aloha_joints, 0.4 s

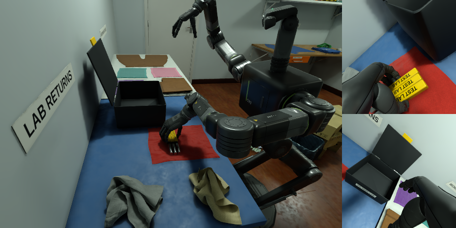R joints 163 71 -95 100 102 -109 30, 361 -389 427, 0 0 -100, 100 0 0, 96, tips 15 -12 123, 21 106 124, 4 106 125, -13 107 122, -28 104 102. L joints 98 14 -100 107 48 -84 98, 485 -31 18, 0 0 -100, -100 1 0, 48, tips 15 -18 124, 21 -80 125, 4 -81 125, -13 -81 122, -28 -77 110. Torso joints 186. Base. Camera 643 629 577, -19 -82 -53, -98 19 5
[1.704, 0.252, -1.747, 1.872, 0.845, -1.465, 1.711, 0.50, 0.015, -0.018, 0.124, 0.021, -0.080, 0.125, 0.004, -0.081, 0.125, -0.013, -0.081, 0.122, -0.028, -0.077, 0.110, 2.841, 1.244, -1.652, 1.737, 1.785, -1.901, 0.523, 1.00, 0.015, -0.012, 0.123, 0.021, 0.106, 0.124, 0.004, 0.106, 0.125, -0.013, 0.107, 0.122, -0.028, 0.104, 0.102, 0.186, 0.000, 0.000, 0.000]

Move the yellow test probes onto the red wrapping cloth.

[1.698, 0.250, -1.750, 1.871, 0.838, -1.464, 1.714, 0.34, 0.015, -0.041, 0.119, 0.021, -0.065, 0.123, 0.004, -0.074, 0.124, -0.012, -0.078, 0.121, -0.028, -0.077, 0.110, 2.841, 1.244, -1.652, 1.737, 1.785, -1.900, 0.523, 1.00, 0.015, -0.012, 0.123, 0.021, 0.106, 0.124, 0.004, 0.106, 0.125, -0.013, 0.107, 0.122, -0.028, 0.104, 0.102, 0.186, 0.000, 0.000, 0.000]
